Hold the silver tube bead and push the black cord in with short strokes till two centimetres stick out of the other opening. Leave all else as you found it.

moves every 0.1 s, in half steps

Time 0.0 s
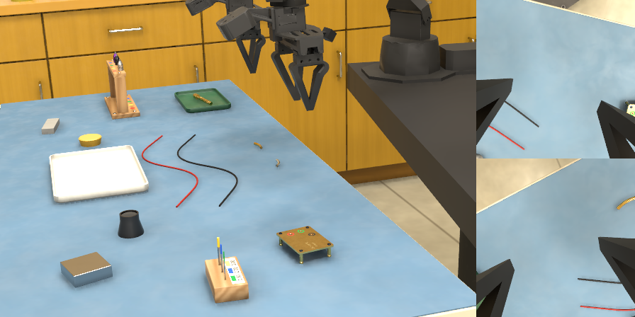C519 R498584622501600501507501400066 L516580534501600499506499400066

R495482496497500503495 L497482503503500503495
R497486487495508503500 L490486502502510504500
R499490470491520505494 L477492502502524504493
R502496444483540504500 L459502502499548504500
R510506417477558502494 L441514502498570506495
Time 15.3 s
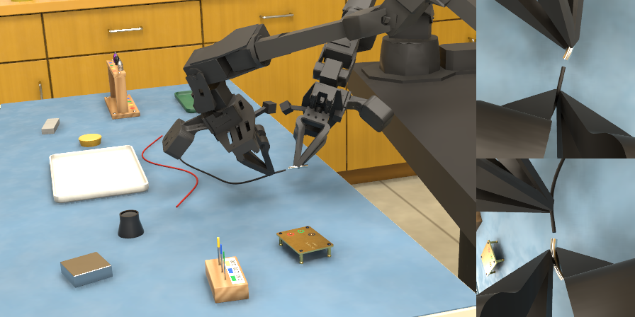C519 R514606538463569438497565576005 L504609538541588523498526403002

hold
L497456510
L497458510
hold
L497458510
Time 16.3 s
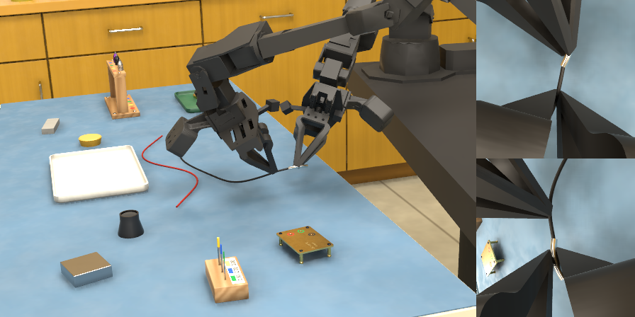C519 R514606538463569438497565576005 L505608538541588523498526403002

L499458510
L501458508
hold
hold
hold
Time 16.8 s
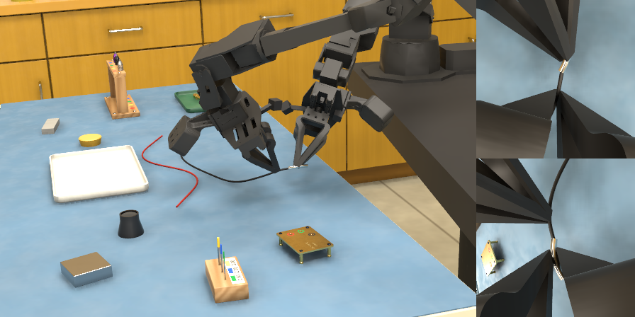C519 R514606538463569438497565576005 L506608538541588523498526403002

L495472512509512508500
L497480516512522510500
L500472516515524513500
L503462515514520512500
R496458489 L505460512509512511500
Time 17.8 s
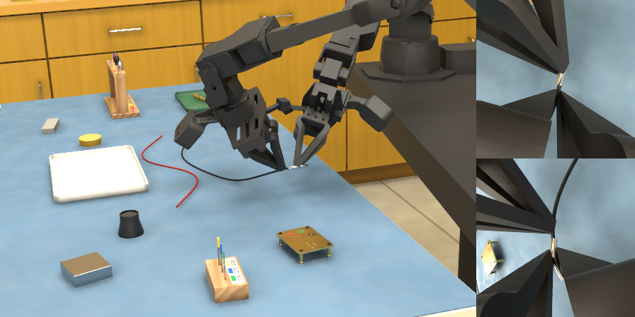C519 R514606538463569438497565576005 L508607539541588523484532406002

L495460509506500508515
hold
hold
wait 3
L487482513503502505500
L482502516503500503500
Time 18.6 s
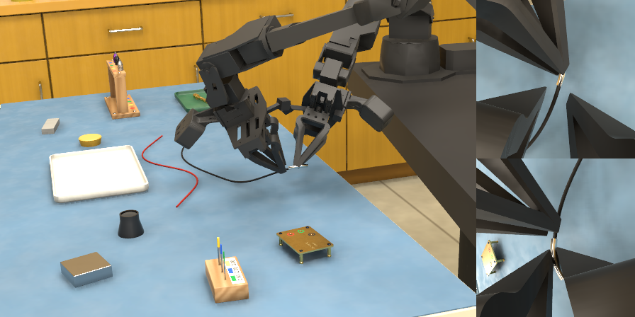C519 R514605538463569438497566575005 L508607539540588523484532407017

L474512515
L474520512
L477506509
hold
hold
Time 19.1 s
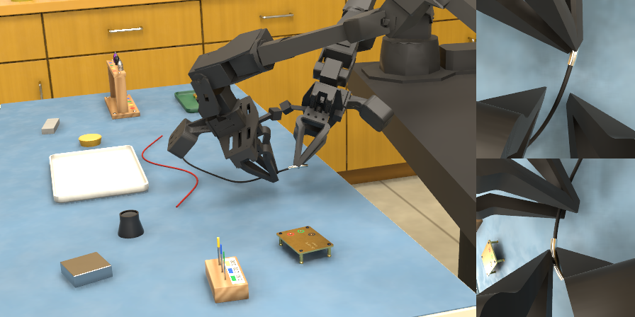C519 R514605538463569438497566575005 L505612541541588523484532407017

hold
L490484502502500504488
hold
hold
hold
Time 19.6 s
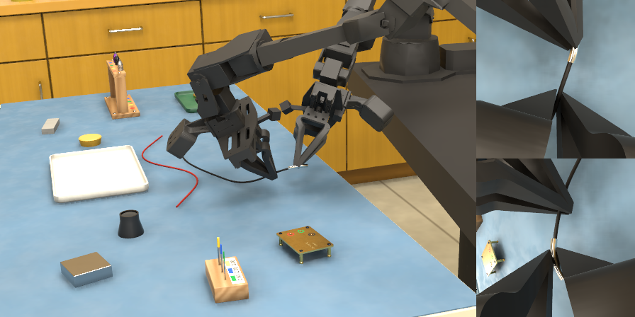C519 R514605538463569438497566575005 L505612540541588523484532407002

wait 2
L498470506503500505500
L506456508505500507500
L513452506
L514446509
L509448511
L502456510506500508515
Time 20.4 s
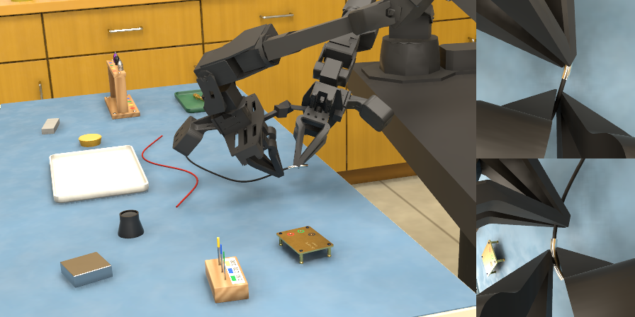C519 R514605538463569438497566575005 L508610540541588523484531406002

hold
hold
hold
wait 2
L486474507503500505500
L478484505
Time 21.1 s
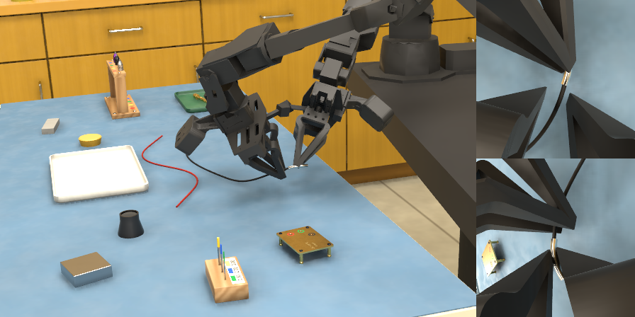C519 R514605538463569438497566575005 L508610540541588523484532406017

L471490504502500504500
L469498503
hold
hold
L487486503
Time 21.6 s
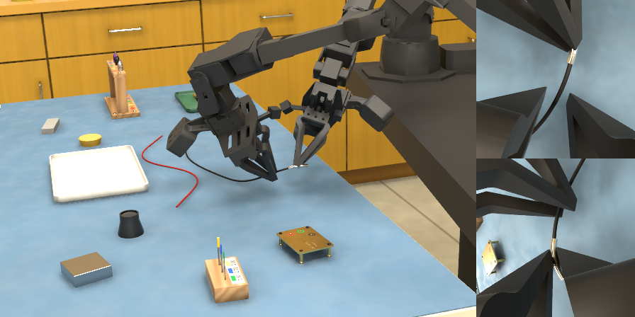C519 R514605538463569438497566575005 L505611540541588523484531406017

L490486502503500503500
hold
L490486502503500503489
hold
hold
L492484504503500503497
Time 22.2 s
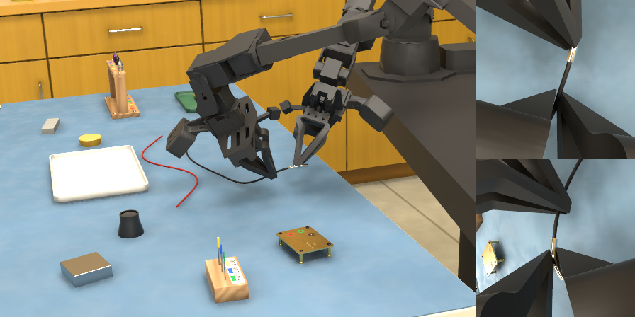C519 R514605538463569438497566575005 L505611540541588523484531406003

hold
L492484504503500503506
hold
L492484504502500504497
hold
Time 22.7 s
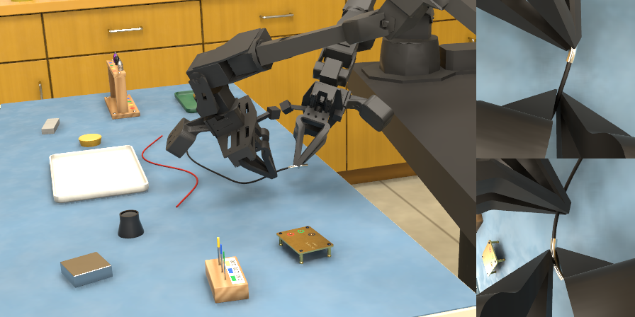C519 R514605538463569438497566575005 L505611540541588522484531406000

L492484504503500505506
hold
hold
L492484504503498503497
hold
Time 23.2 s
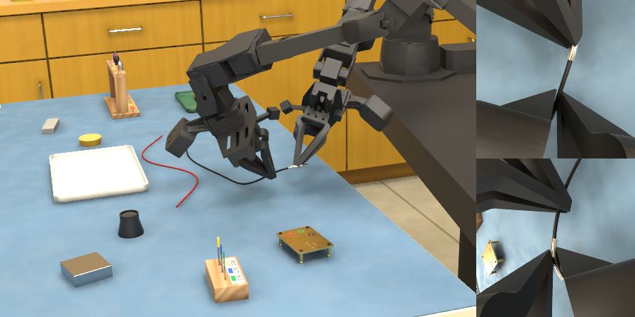C519 R514605538463569438497566575005 L504611540541589523484531406002

hold
L493484502503500503506
hold
L493484502503500503497
L497476503505500504500
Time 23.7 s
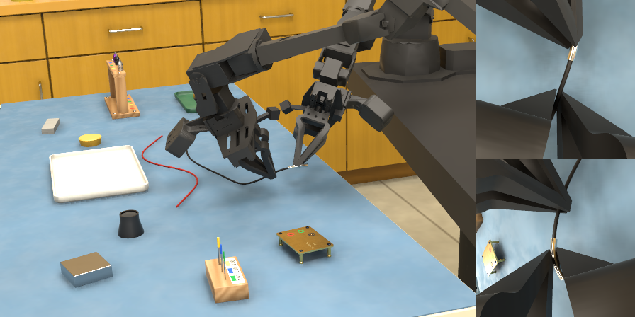C519 R514605538463569438497566575005 L504611540541588523484531406000

L505462507505500507506
L513454506
L515446507508500509497
L512446510
L507454511506502508506
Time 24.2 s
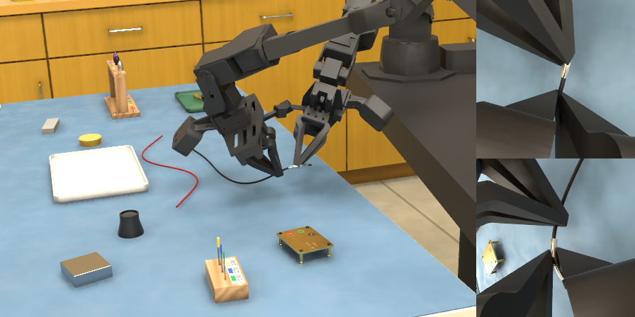C519 R514605538463569438497566575005 L507610540541588523484532407000

L499460510505500507517
hold
hold
hold
hold
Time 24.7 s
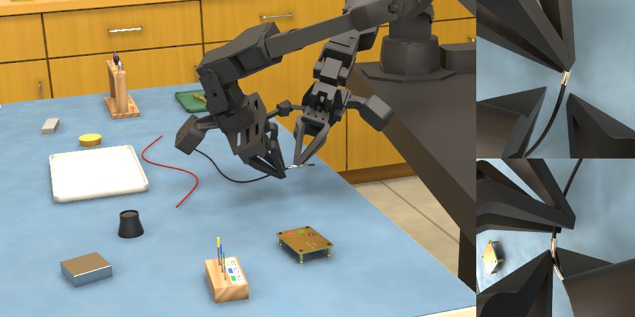C519 R514605538463569438497566575005 L508610540541588523484532406017

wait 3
L486472507503500505500
L478482505502500504500
L469486506
L469496503
L473494501
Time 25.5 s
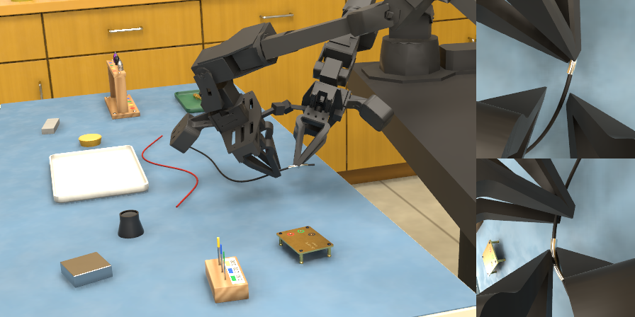C519 R514605538463569438497566575005 L506609540541588523484532407017

hold
hold
hold
L492484504503500503489
hold
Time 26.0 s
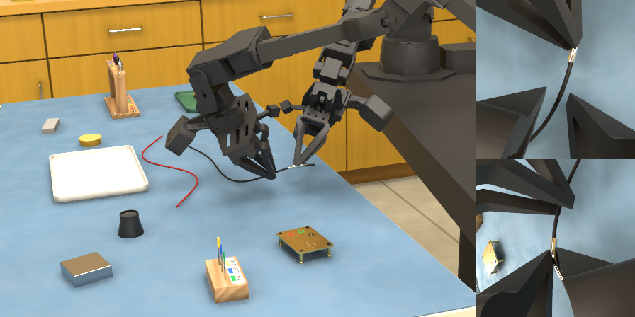C519 R514605538463569438497566575005 L504610540541588523484532406008

hold
L490484502503498503497
hold
L490484502503498503506
hold
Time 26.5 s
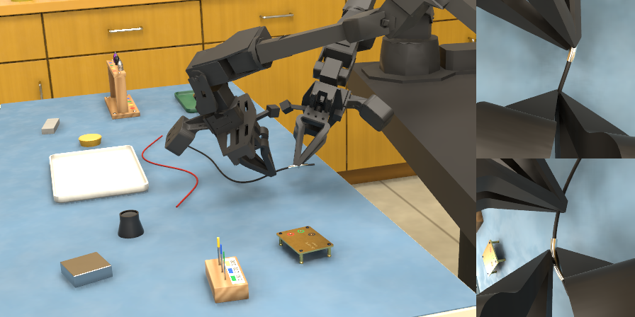C519 R514605538463569438497566575005 L504610540541588523484532406002

hold
L492486504502500504497
hold
L492486504502500504506
hold
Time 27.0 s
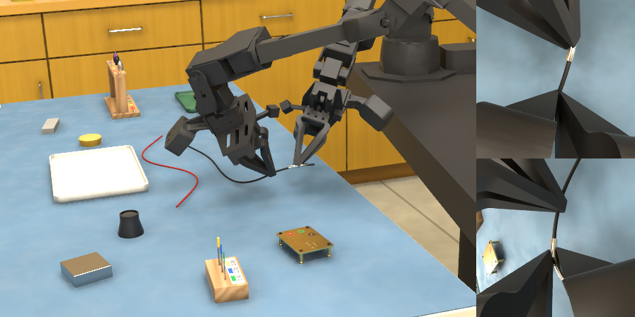C519 R514605538463569438497566575005 L504610540541588523484531406002

hold
L493484505503500503497
L495482506
L501470508505500507505
L507458511506500508500
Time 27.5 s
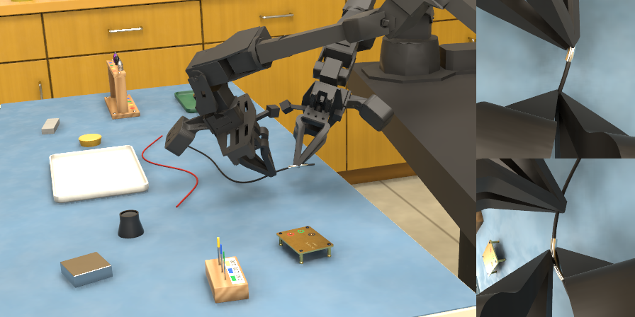C519 R514605538463569438497566575005 L504610540541588523484531406002

L514454512
L514444512508502509497
hold
L502458510506500508516
L498460509505500507500
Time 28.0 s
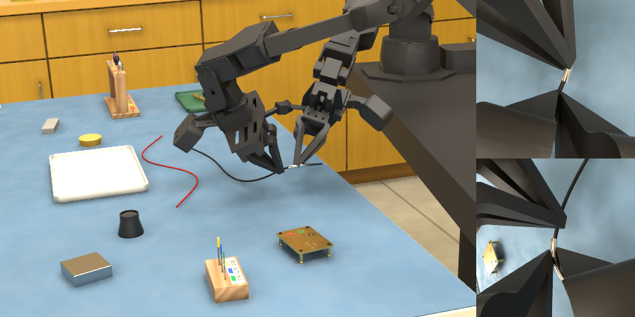C519 R514605538463569438497566575005 L507609540541588523484532407012

hold
hold
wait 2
L483444504507500511505
L472428492507500514510
L465414470507500516500
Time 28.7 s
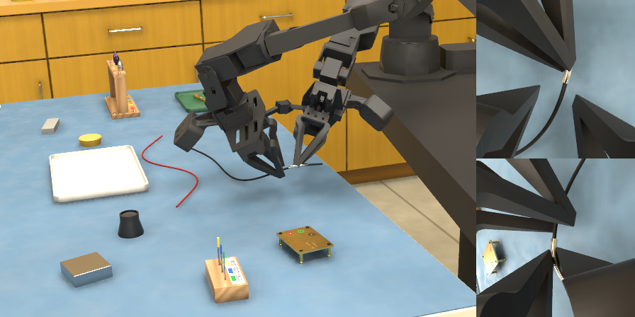C519 R514605538463569438497566575005 L508608540540589523484532407027

L458406444509498518505
R499474489500500506500 L458404423509496521500
R502486488512498510500 L465410405508496522505
R506498487527494515500 L471418400506496524500
R513510487541490519500 L479426404508498525505
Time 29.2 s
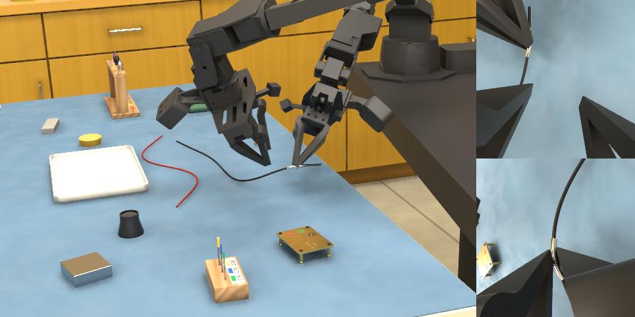C519 R513605538461571441495562578005 L502598527533591526482533407037

R513510487550488521500 L485436412508498522500
R509504489550488521500 L491446424508498522505
R505498491543490518500 L494454442506496518500
R500492494532492511500 L495460459504498517500
R498496496518496507500 L496464476
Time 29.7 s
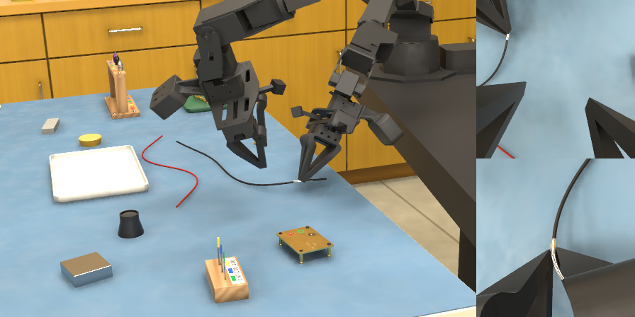C519 R516612538456583466482528594005 L500592510523593529480534408047

R498500496507498504500
R498502493
R499498492
hold
R499494492
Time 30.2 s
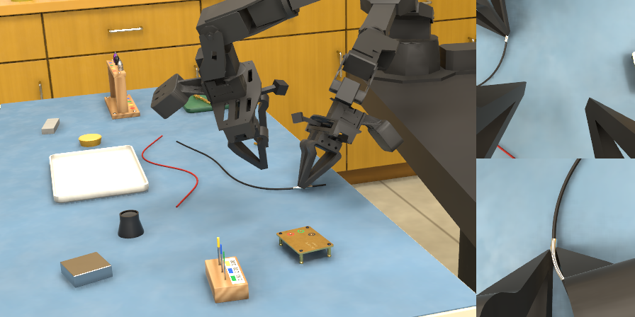C519 R516614538455584470481524595005 L500592509523593529480534408047

hold
hold
R496476489496500502510
R493464486493500502512
R493462489
R492460491493502502511
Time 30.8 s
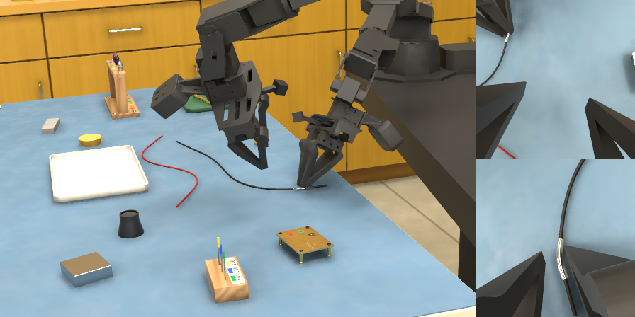C519 R516614537455584470480524595017 L500592509523593529480534408047

hold
hold
hold
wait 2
R498436490493500502506
R502408491492500504511
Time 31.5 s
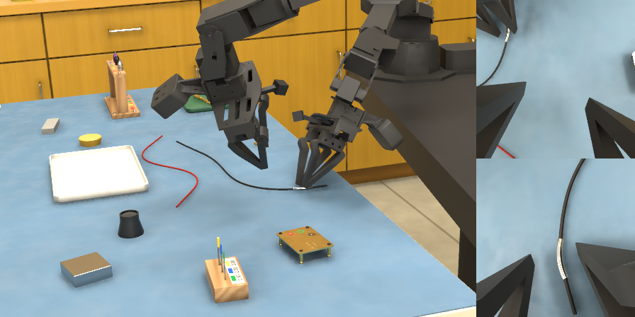C519 R516613538455584470480523595038 L500592509523593529480534408047

R513376500
R522346505489502504505
R534342510
R539360512
R535386514
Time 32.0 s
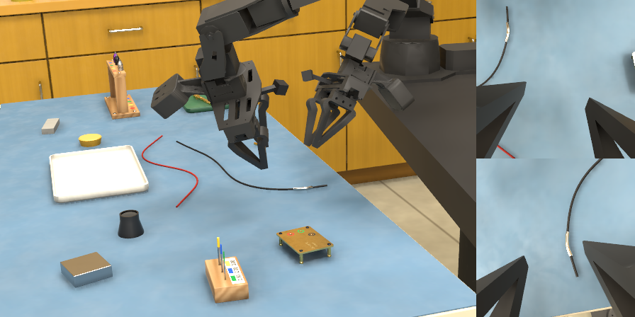C519 R521597541455584470481524595044 L500592509523593529480534408047

R527406512
R515422507
hold
hold
R500446497
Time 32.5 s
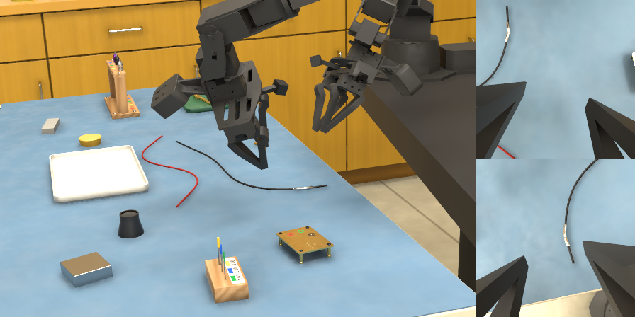C519 R523593542455584470481524595044 L500592509523593529480534408047

hold
hold
hold
hold
hold
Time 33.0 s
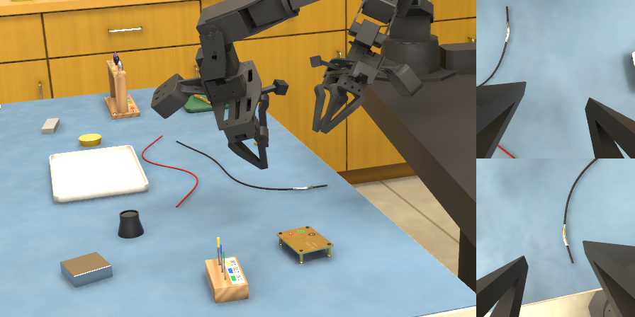C519 R523593543455584471481523595044 L500592509523593529480534408047

hold
hold
hold
hold
hold
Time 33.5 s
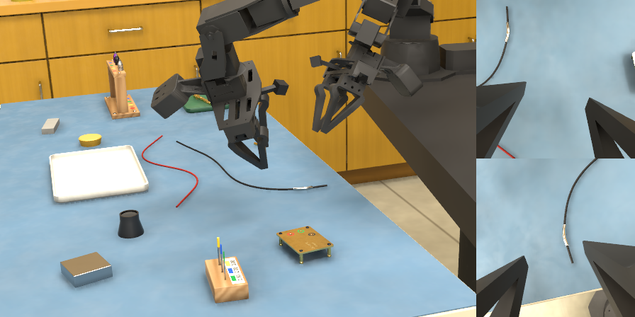C519 R523593543455584471481523595044 L500592509523593529480534408047

done
